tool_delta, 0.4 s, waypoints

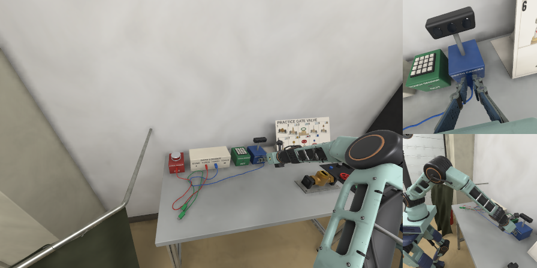R 400 595 660, -10 72 68, 99 -1 15, 16. Base. Camera 657, 0 52 86, 100 0 0

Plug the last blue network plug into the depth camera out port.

R501500500500500500518 B500500500
